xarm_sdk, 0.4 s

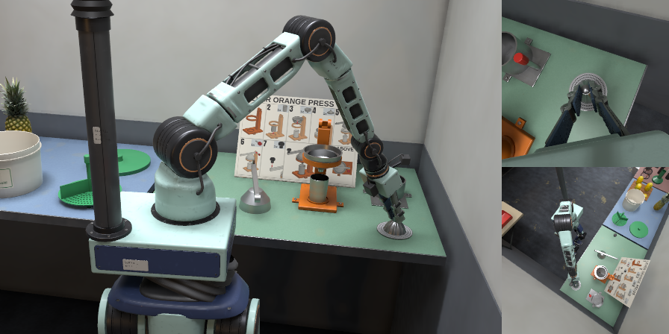R 395 -543 57, 29 -43 -86, -83 -56 0, 19. Base. Camera -994 -190 771, 92 5 -39, 7 -100 4
arm.set_servo_cartesian([395.1, -543.1, 57.3, 179.8, -31.2, -56.1])
arm.set_gripper_position(117)
base.move(0.0, 0.0, 0.0)

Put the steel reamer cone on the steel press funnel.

arm.set_servo_cartesian([398.0, -540.1, 90.6, 179.8, -31.1, -55.6])
arm.set_gripper_position(51)
